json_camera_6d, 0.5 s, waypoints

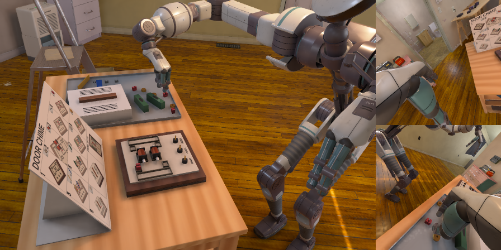R -117 -173 1415, -4 82 57, 54 50 -67, 11, tips 21 36 153, 23 80 155, 9 55 93. L 304 89 663, -5 82 57, 72 -37 59, 119, tips 22 14 152, 30 -130 154, 6 -130 154. Base. Camera 732, 5 -82 -57
{"right": {"position": [-0.117, -0.173, 1.415], "rotation": [0.837, -0.284, 0.467, 0.545, 0.501, -0.673], "gripper": 0.011, "thumb": [0.021, 0.036, 0.153], "index": [0.023, 0.080, 0.155], "middle": [0.009, 0.055, 0.093]}, "left": {"position": [0.304, 0.089, 0.663], "rotation": [-0.696, -0.439, 0.569, 0.717, -0.369, 0.592], "gripper": 0.119, "thumb": [0.022, 0.014, 0.152], "index": [0.030, -0.130, 0.154], "middle": [0.006, -0.130, 0.154]}, "base": [0.000, 0.000, 0.000]}

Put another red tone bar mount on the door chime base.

{"right": {"position": [-0.105, -0.166, 1.428], "rotation": [0.842, -0.280, 0.461, 0.538, 0.504, -0.676], "gripper": 0.011, "thumb": [0.021, 0.036, 0.153], "index": [0.023, 0.080, 0.155], "middle": [0.009, 0.055, 0.093]}, "left": {"position": [0.304, 0.089, 0.663], "rotation": [-0.696, -0.438, 0.569, 0.717, -0.369, 0.592], "gripper": 0.119, "thumb": [0.022, 0.014, 0.152], "index": [0.030, -0.130, 0.154], "middle": [0.006, -0.130, 0.154]}, "base": [0.000, 0.000, 0.000]}
